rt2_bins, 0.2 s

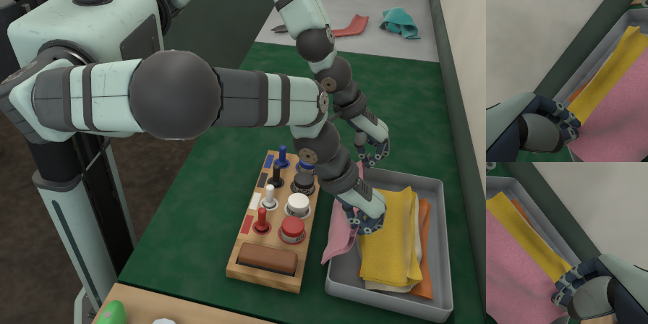R 563 -133 115, -3 -1 -100, 100 -3 -3, 0, tips 15 35 103, 20 48 105, 5 47 105, -8 36 47. L 571 53 115, -3 0 -100, -100 2 3, 0, tips 12 -41 102, 21 -48 105, 5 -52 104, -8 -36 47. Base. Camera 488 -640 681, -19 73 -66, 97 25 -1

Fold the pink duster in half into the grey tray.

0 139 128 125 128 128 128 255 128 128 128 128 128 128 128 128 128 128 128 128 139 128 125 130 129 128 255 128 128 128 128 128 128 128 128 128 128 128 128 128 128 128
